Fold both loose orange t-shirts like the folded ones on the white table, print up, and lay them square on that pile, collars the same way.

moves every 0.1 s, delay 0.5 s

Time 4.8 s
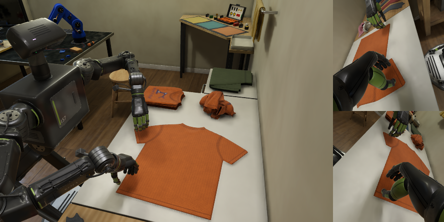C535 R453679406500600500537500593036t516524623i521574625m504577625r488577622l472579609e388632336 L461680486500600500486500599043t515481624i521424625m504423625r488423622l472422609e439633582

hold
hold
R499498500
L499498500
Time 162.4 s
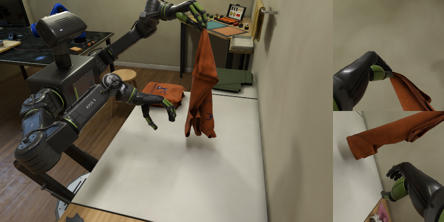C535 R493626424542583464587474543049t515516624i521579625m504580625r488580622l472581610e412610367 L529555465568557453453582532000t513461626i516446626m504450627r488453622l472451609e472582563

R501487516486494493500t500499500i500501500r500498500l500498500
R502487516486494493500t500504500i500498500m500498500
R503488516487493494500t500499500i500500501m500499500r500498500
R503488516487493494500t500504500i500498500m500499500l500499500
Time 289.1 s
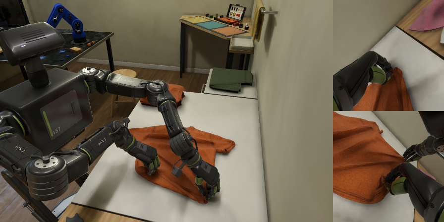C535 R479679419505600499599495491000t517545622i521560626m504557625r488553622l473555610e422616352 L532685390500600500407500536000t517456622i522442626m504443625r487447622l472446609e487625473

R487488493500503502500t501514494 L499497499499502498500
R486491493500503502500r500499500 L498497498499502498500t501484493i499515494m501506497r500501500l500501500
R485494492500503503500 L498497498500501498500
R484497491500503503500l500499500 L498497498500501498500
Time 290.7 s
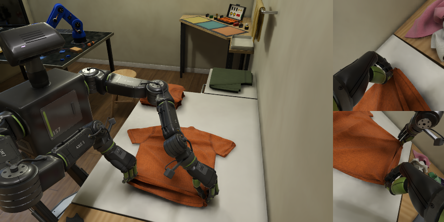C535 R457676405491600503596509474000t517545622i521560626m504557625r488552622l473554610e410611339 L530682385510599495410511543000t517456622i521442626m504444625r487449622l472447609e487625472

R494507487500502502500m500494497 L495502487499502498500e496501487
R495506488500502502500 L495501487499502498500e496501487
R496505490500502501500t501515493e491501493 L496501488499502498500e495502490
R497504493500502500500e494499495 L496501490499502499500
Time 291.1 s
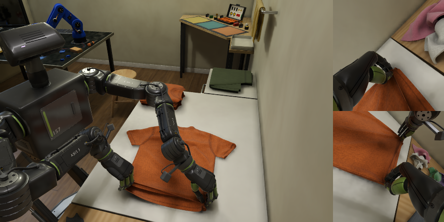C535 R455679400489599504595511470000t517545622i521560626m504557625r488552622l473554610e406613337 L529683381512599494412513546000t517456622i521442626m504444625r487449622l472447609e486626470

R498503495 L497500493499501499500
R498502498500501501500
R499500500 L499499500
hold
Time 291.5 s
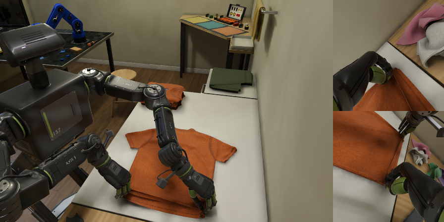C535 R453682394487599504594514468000t517545622i521560626m504556625r488552622l473554610e402615333 L527684375514599492414516548000t517456622i521442626m504444625r487449622l472447609e485627466

hold
hold
hold
hold
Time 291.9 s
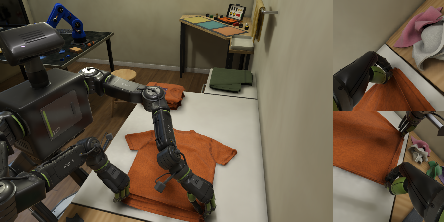C535 R452683392487599505593514466000t517545622i521560626m503556625r488552622l473554610e400615332 L527685372515599491414517549000t517456622i521442626m504444625r487449622l472447609e484627463

L500499501
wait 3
R499500501t501513495i500486495m501495498 Lt500487494i499513495m500505498r500499500l500499500
R499501501t500502499i500493497m501500499r500505500l499505500 L500499501t499497498i500506497m500501499r500495500l500495500
R498501501t499490502i500501499m500505500r500509500l500505500 L501500501t498509501i500498499m500495500r501492500l500491500
R497501501t498487502i500503499m500505500l499509500 L501500500t498512502i500496500m500494500r500489500l500493500
R496501501t498483502i500508500m500509500r500509500l500509500 L501500500t499516502i500490500m500491500r500491500l500492500
R496500501t499490501m500505500r500506500 L502499499t499511501i500493500m500494500r500492500l500492500
R495499501t500492500i500507500m500506500r500508500l501508500 L503499499t500508500i500493500m500494500r500493500l500491500
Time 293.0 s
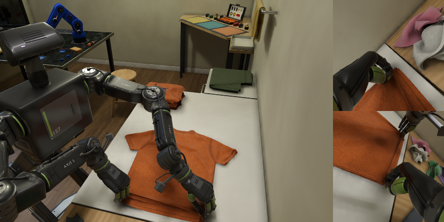C535 R452683392487599505593514466000t517545622i521560626m504556625r488552622l473554610e400615332 L527685372515598491414517549000t517456622i521442626m504444625r487449622l472447609e484628463

R494498501t500495500m500504500r500506500l500507500 L503499499t500504500i500495500m500495500r500494500l500492500
R493499501t500495500i500504500m500505500r500506500l500507500 L504499498t500504500i500495500m500495500r500494500l500494500
R492499500t500495500i500504500m500505500r500505500l500506500 L505499496t500505500i500495500m500495500r500494500l500494500
R489499499i500504500r500504500 L506499494r500496500
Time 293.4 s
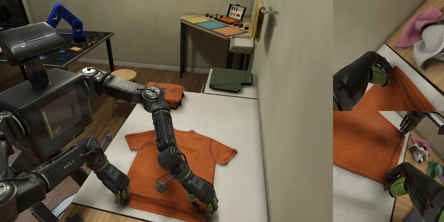C535 R451684392487599505593514466015t515532624i521562625m504563625r488561622l472563610e400616332 L527685372515598491415517549015t515468624i521438625m504437625r487438622l472438609e483628463

R487499499t500497500i500503500m500503500r500503500l500503499 L507498493t500503500i500497500m500497500r500497500l500497500
R487498500t500498500r500502500 L508498492
R486497500t500498500i500502500m500503500r500502500l500502500 L509497492t500502500i500498500m500498500r500498500l500498500
R488494500t500498500 L508494493
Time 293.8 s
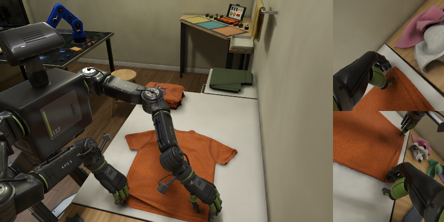C535 R449684392487599505593514466031t515524624i521570625m504569625r488570622l472572610e399616331 L529685371515599492414517549031t515476624i521430625m504430625r487430622l472428609e483628461

R490490501 L507488495
R493482502 L506480498
R497474504e498482501 L503473502
R503468506e501478503 L500468508
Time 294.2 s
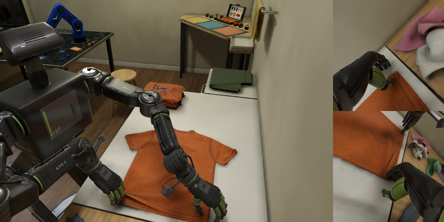C535 R444684392487599505593514466039t515520624i521574625m504574625r487574622l472576609e396616330 L533685367515599492414517549039t515480624i521426625m504426625r487425622l472424609e480629456

R507467508e503478504 L499467511
R505478506500500500500 L499478508
hold
hold
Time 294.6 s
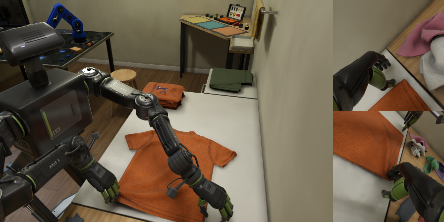C535 R440678392487599505593514466042t515518624i521576625m504576625r487576622l472578609e394612329 L536679365515599492414517549041t515481624i521425625m504425625r487424622l472422609e478627452

Rm500499500
hold
hold
hold
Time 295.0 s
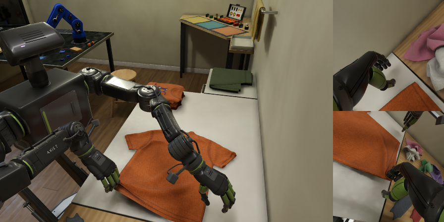C535 R441668394487599505593514466042t515518624i521576625m504576625r487576622l472578609e395606330 L536669368515598491414517549042t515481624i521425625m504425625r487424622l472422609e480622456

Rm500500501
hold
L498498503
L496496507
R500499501t501502500m500498499r500494500l500494500e500500500 L493492512500501501500e507492514
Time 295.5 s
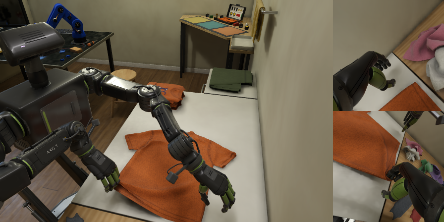C535 R441668394487599505593514466042t515518624i521576625m504575625r487576622l472578609e395606330 L536669367515598491414517549042t515481624i521425625m504425625r487424622l472422609e480622456

R501500501t501509499i500496500m500496499 L490489518501501502500
R502501500t500505500m500495499r500496500l500496500 L486487522501500502500
R502501500i500496500 L483486526502500503500
R502501500t500502500r500497500l500497500 L482486528502500503500
R502502500t500501500i500497500m500497500r500498500l500498500 L481487528502500503500
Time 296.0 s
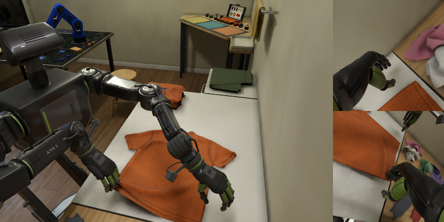C535 R442668394487599505593514466042t515518624i521576625m504575626r487576622l472578609e395606330 L535668369515599492414517549042t515481624i521425625m504425625r487424622l472422609e481621458

R502502500t500503500i500496500m500495500r500496500l500496500 L480490527501500503500e506490527
R502501500t500503500i500496500 L480493527501500503500
R502501500i500496500m500495500r500495500l500495500 L479496527502500503500
R502500500t500503500i500496500m500496500r500497500 L478498526502500503500
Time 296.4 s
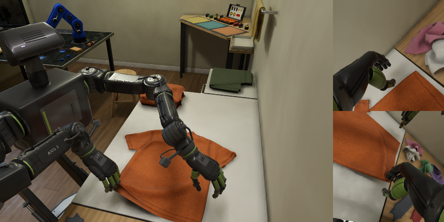C535 R443669393487599505593514466033t515524624i521571625m504571625r487570622l472572609e395606330 L529663379512599493414514549042t515481624i521425625m504425625r487424622l472422609e486617468

R502499499t500503500i500496500m500495500r500495500l500494500 L478498525502500503500
R502499499t500503500i500496500m500495500r500495500l501494500 L478498526
R502499499t500503500i500496500m500495500r500495500l501494500 L477499526501500502500e500495523
R502499500t500503500i500496500m500495500r500494500l500494500 L477500526501500502500
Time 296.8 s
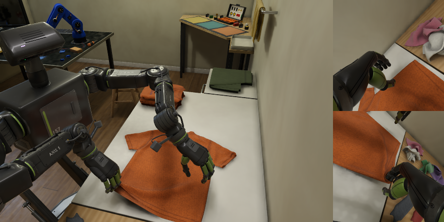C535 R444670393487599505593514466024t515527624i521567625m504566625r487565622l472568610e395607330 L520660392508600495414509549042t515481624i521425625m504425625r487424622l472422609e489613484

Rt500504500i500495500m500495500r500494500l500494500 L476500525502500502500
Ri500495500m500495500r500494500l500494500 L476499525502500502500
R500499500t500504500i500495500m500495500r500494500l500494500 L476499525501500503500
Rt499504500i500495500m500494500r500494500l500494499 L476500525501499503500
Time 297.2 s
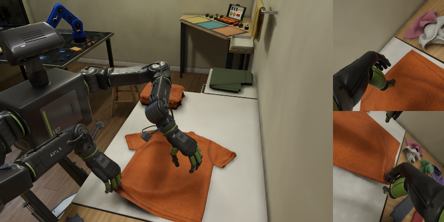C535 R445670393487599505593514466017t515530624i521562625m504561625r487560622l472561610e395607330 L512660401506600497413507549042t515481624i521425625m504425625r487424622l472422609e490612491

R499500500t499504500i500495500m500494499r500495499 L475500524
R499503500500499499500t500504500i500495499m500494499 L475500524502500502500e497497517
R499506499t500504500i500494499 L474500524e496495516
R500509499499499499500t500505500r500499500 L474501524502500502500
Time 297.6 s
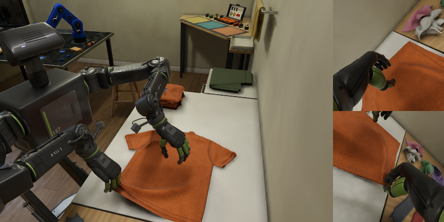C535 R446670393487599505593514466007t516534624i521557625m504555626r487553622l472554610e395607330 L502660412503600498413504549042t515481624i521425625m504425625r487424622l472422609e490611501

R500513499499499498500t500506500 L473501524
R501515499t500507500 L473501523501500502500
R500515498500499498500t500508499i500497499 L474502522501500503500
R500514498499498498500t501510496i499495498m500497498 L476502520
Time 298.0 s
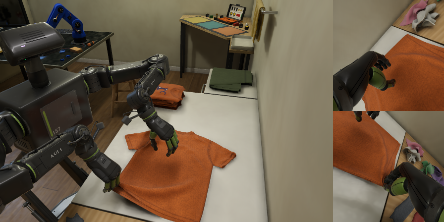C535 R446672392488599505593513467000t515538625i521551625m504549626r487547621l472549609e395608330 L490660424500600500413500549042t515481624i521425625m504425625r487424622l472422609e488610511

R500511499t502518493i499491496m500494497 L479501516501500501500
R500508499t503525489i498487495m501491496 L485501512501499501500
R500505499500500499500t504525489i498487494 L491500507
L495500503501500501500
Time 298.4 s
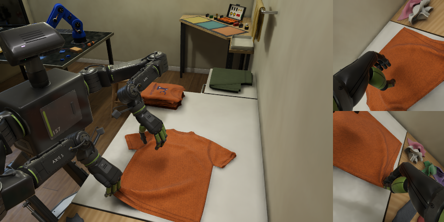C535 R447678392490599504594511468000t514540626i521549625m504549626r487547621l472549609e395613329 L479662434497600501413497549042t515481624i521425625m504425625r487424622l472422609e486611518

hold
L499499500
hold
R499498500t503522491i498488495m499493496r500501500l500501500
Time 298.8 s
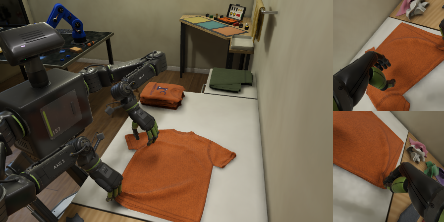C535 R447682391491600503595510469000t514543625i522548625m505548626r487547621l472549609e396615329 L473662440496600502412496548042t515481624i521425625m504425625r487424622l472422609e486611520

R499495500t502512495i498495498m499498498r500504500l500504501
R500490500t501498499i498505500m499507499r500508500l500509501e500491501
R500486499t501490501i497507500m500511500r500508500l500511501
R500484498t501489501i500509500m500511500r500509500l499509500
R499483496500501499500t502488501i500513501m501510500r500510500l500506499
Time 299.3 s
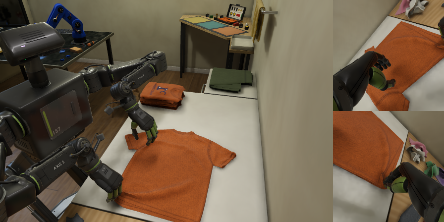C535 R447682391491600503595509469000t514543625i522548625m505549626r487547621l472549609e395616329 L472662440495600502412495548042t515481624i521425625m504425625r487424622l472422609e486611520

R500482494499502499500i500512501m500507500r500509500l501507499
R501483492499503499500t500493500i499509500m500506500r500508500l501508500
R501485489500504498500t500494500i499508499m500506500r500508500l500509500
R502486486500505498500t500494500i500507500m500506500r500507500l500507500
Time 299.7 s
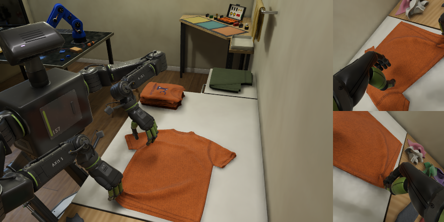C535 R447677391491600503595509469004t515537625i521553625m504558626r487556621l472560610e394612329 L472662440495600502412495548042t515481624i521425625m504425625r487424622l472422609e486611520

R502487485499505498500t500493500i500507500m500507500r500507500l500507500
R502489484499504498500i500505500m500505500l500505500
R502492486499503499500t500495500i500505500m500505500r500504500l500505500
R501494489499503499500i500503500
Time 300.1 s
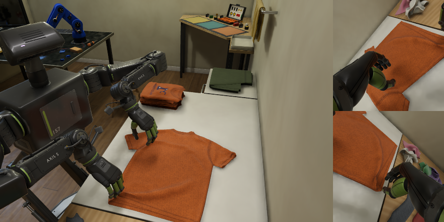C535 R448671388493600502594507466022t515528625i521565626m504566625r487566621l473568609e392609328 L472662440495600502412495548042t515481624i521425625m504425625r487424622l472422609e486611520

R500496493
hold
hold
R500499500
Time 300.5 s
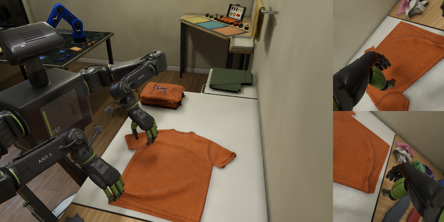C535 R449666381496600502591504460037t515521625i521573625m504573625r487574621l472576609e387607326 L472662440495600502412495548042t515481624i521425625m504425625r487424622l472422609e486611520

hold
B498500504
B490498517
B479495535
B470493550
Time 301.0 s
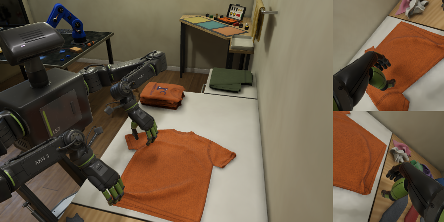C535 R449665379497600501591503458042t515519625i521575626m504576625r487575621l472578609e385607325 L472662440495600502412495548042t515481624i521425625m504425625r487424622l472422609e486611520

B465492558
B465493558
B470494550
B480496534
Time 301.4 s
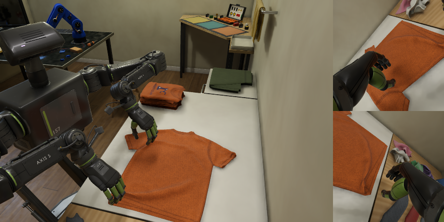C535 R450666380496600502591504460042t515519625i521575626m504576625r487575621l472578609e386607326 L472663442495600503412494546042t515481624i521425625m504425625r487424622l472422609e483611523

B491498516
hold
hold
hold
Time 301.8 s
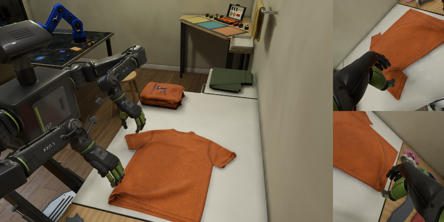C535 R445665397497600501597503475042t515519625i521575626m504576625r487575621l472578609e392607333 L456662462495600501405495532042t515481624i521425625m504425625r487424622l472422609e456611543

hold
hold
hold
R499499500
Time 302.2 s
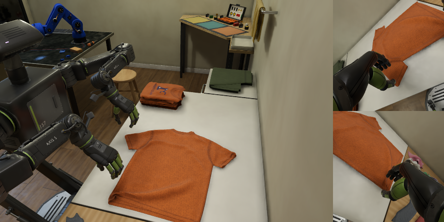C535 R444665403497600500598503481042t515519625i521575626m504576625r487575621l472578609e394607336 L451662468495600501403495525042t515481624i521425625m504425625r487424622l472422609e445611549

hold
hold
R500501498m500499500l500499500 L499501500500498500500
R501503496500501499500t500501500i500499500r500499500 L499503501500496499500t500499500r500501500l500501500
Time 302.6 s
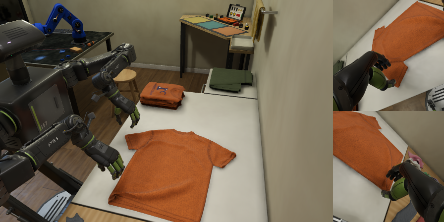C535 R444665403497600501598503481042t515519625i521575626m504576625r487575621l472578609e394607336 L451662468495600501403495526042t515481624i521425625m504425625r487424622l472422609e445611549

R502507494500502499500 L499506501500493499500i500501500
R502510493500502499500t500502500r500498500l500498500 L499509501500490499500i500499500
R503513492500503499500i500498500m500498500 L499513501500488498500t501495500i500502500m500501500r500501500
R503513491499503499500t500502500i500499500m500499500r500498500l500498500 L499515501501486498500t501500500i500499500m500499500r500501500l500501500
